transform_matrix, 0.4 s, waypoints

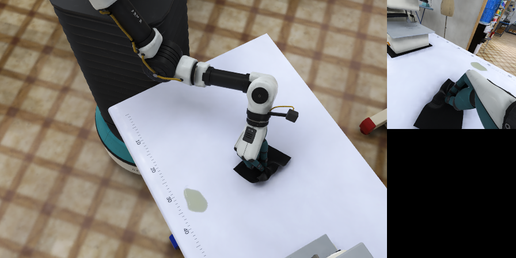R 524 -401 16, 39 -16 -91, -39 -92 0, 0, tips 16 38 126, 17 51 125, 6 44 65, -9 41 58, -21 40 53. Camera 492 -876 1193, -14 41 -90, 96 28 -2
matrix: 0.838 -0.385 0.386 0.524 -0.349 -0.923 -0.162 -0.401 0.418 0.001 -0.908 0.016; gripper: 0.000; thumb: 0.016 0.038 0.126; index: 0.017 0.051 0.125; middle: 0.006 0.044 0.065; ring: -0.009 0.041 0.058; little: -0.021 0.040 0.053

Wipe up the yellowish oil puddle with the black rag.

matrix: 0.841 -0.373 0.391 0.510 -0.337 -0.928 -0.160 -0.414 0.423 0.003 -0.906 0.014; thumb: 0.021 0.081 0.101; index: 0.026 0.011 0.100; middle: 0.006 0.045 0.063; ring: -0.010 0.043 0.056; little: -0.021 0.041 0.052
